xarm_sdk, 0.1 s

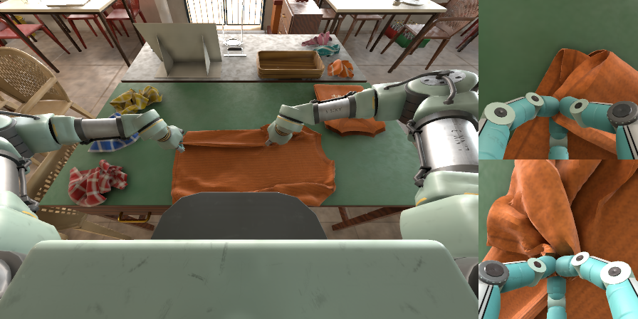R 540 -153 838, 40 0 -91, -90 -17 -40, 1, tips 0 -10 143, 6 2 142, -9 3 142. L 520 262 832, 41 0 -91, 83 -42 37, 1, tips 0 9 142, 7 -3 142, -7 -4 142. Base. Head 0 58. Camera 95 1 1389, 53 0 -85, 0 -100 0
right.set_servo_cartesian([540.1, -152.5, 838.1, -156.5, -4.0, -80.8])
right.set_gripper_position(8)
right.move_thumb(0.0, -10.3, 143.0)
right.move_index(6.5, 1.6, 141.6)
right.move_middle(-8.6, 3.0, 142.1)
left.set_servo_cartesian([520.2, 261.5, 832.2, 157.9, -9.9, 67.0])
left.set_gripper_position(5)
left.move_thumb(0.0, 9.4, 142.5)
left.move_index(7.1, -3.1, 142.3)
left.move_middle(-7.1, -3.8, 142.4)
base.move(0.0, 0.0, 0.0)
head.move(0.0, 58.0)

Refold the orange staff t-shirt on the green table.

right.set_servo_cartesian([538.9, -153.5, 837.7, -156.5, -4.0, -80.9])
right.set_gripper_position(36)
right.move_thumb(0.0, 3.7, 135.0)
right.move_index(-11.5, -6.4, 129.6)
right.move_middle(11.4, -6.0, 129.1)
left.set_servo_cartesian([519.1, 262.0, 832.6, 157.9, -9.9, 67.0])
left.set_gripper_position(28)
left.move_thumb(0.0, -2.6, 135.5)
left.move_index(-10.9, 6.9, 129.3)
left.move_middle(10.9, 6.2, 129.4)
head.move(-0.2, 57.9)
